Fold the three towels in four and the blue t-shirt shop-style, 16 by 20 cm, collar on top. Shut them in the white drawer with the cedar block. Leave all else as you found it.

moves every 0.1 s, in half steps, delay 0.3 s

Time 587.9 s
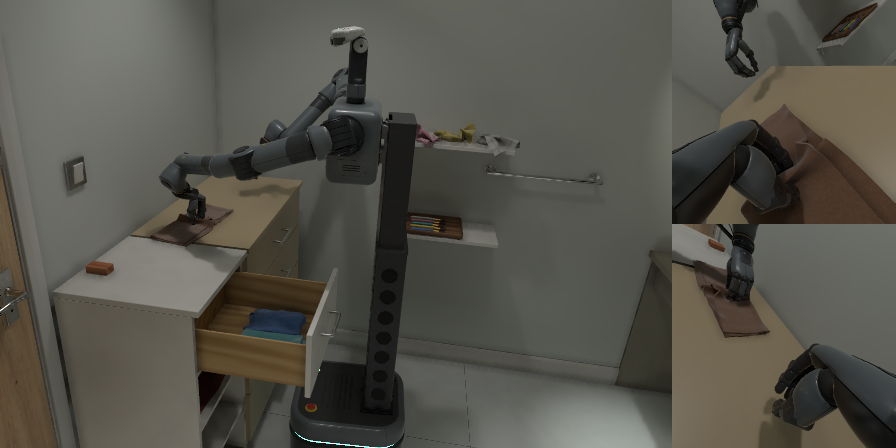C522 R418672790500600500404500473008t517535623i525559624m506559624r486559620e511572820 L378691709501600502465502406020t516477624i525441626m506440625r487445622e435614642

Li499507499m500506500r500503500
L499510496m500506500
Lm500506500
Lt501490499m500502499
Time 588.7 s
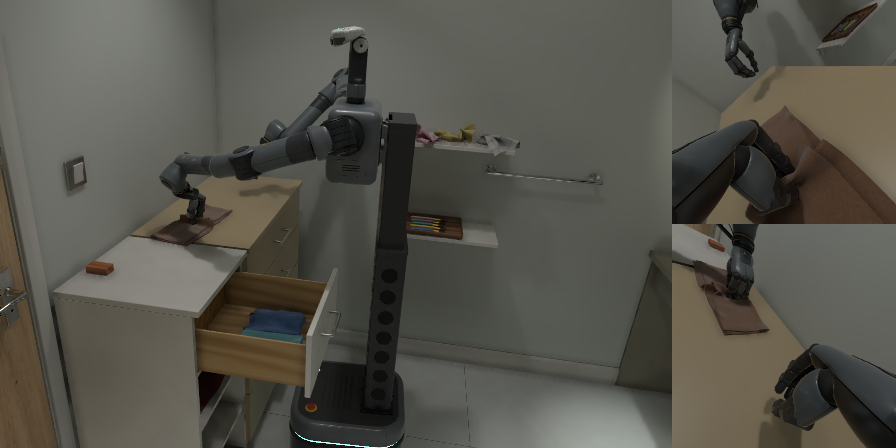C522 R418672790500600500404500473008t517535623i525559624m506559624r486559620e511572820 L378691709500600502465502406010t516476624i524450625m506449625r487452621e435614642

Lt502478494i499513495m500507497
hold
L501508498t502478493i499513494m500508496
Lt502477493m500508497
L499508498
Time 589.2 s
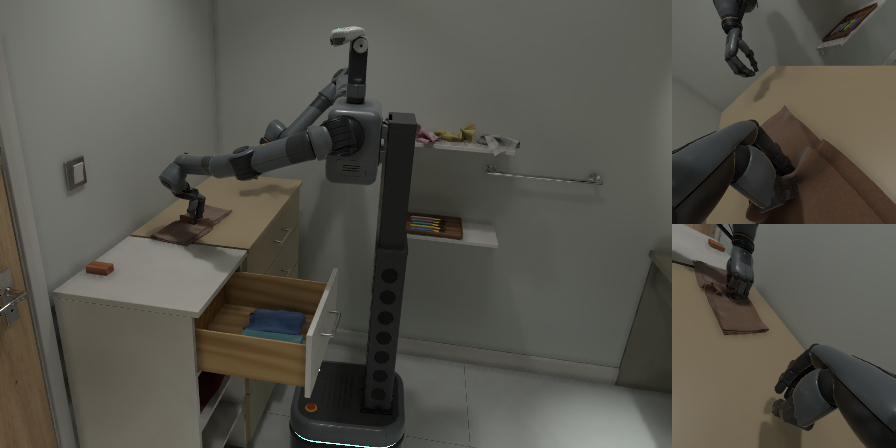C522 R418672790500600500404500473008t517535623i525559624m506559624r486559620e511572820 L378691709501600502465502406005t517472623i524451625m506449625r487452621e436614642

hold
Lm500508496
L499506498
Lt502476493
hold
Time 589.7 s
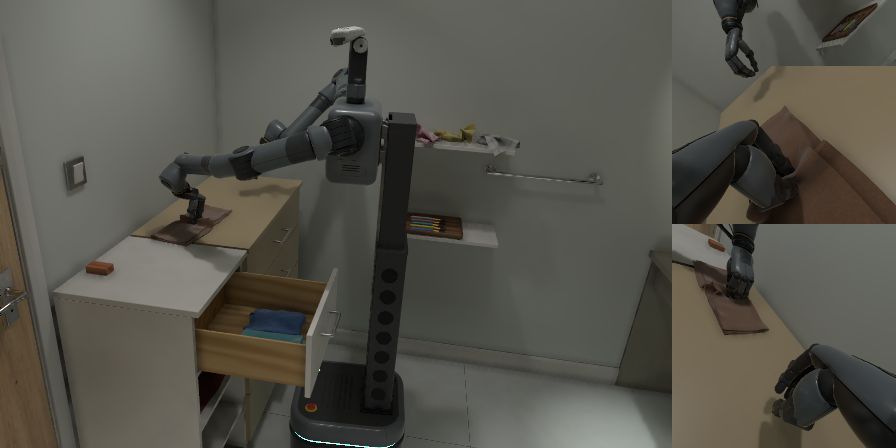C522 R418672790500600500404500473008t517535623i525559624m506559624r486559620e511572820 L378691709501600502465502406005t517472624i524452624m506450625r487452621e435614642

hold
R498498499 L501504498
R498488499e500488500 L501496498m500508496e500492500
R498474499e500472500 L499480498e501476502
R498460499e500460500 L501464498e499462502
R502450501e502456499 L502450501e499456496
R502446501e506456500 L502446501e498456493
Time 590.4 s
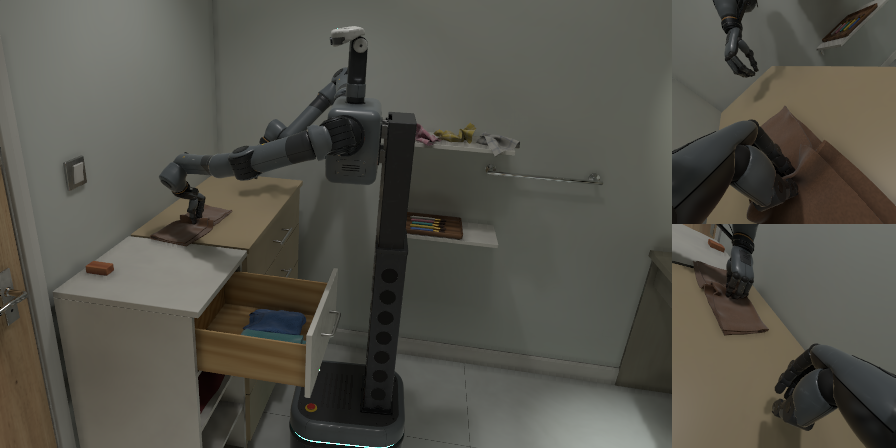C522 R418671790500600500404500473008t517535623i525559624m506559624r486559620e512571820 L378690709501600501466501406004t517472624i524452624m506450625r487452621e435613642

R501454498e502458501 L502452501e499458498
R500460500e500458500 L500456500e500458500
R498460499e500458500 L498460499e500458500
R500462500e500460500 L498462499e500460500
